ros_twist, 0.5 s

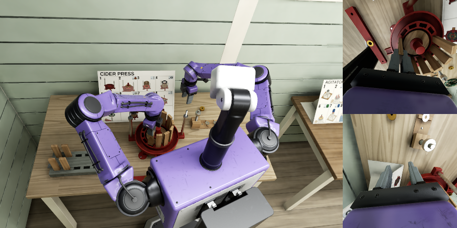R 580 -259 163, 0 0 -100, -100 0 0, 45. L 420 25 205, 0 0 -100, 66 -75 0, 11. Base. Camera -198 320 1198, 53 -34 -78, -43 -90 9

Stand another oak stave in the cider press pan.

right_twist: {linear: {x: 0.000, y: 0.000, z: 0.000}, angular: {x: 0.00, y: 0.00, z: 0.00}}
right_gripper: {position: 0.045}
left_twist: {linear: {x: 0.001, y: -0.001, z: -0.056}, angular: {x: 0.00, y: 0.00, z: 0.00}}
left_gripper: {position: 0.000}
cmd_vel: {linear: {x: 0.000, y: 0.000}, angular: {z: 0.000}}
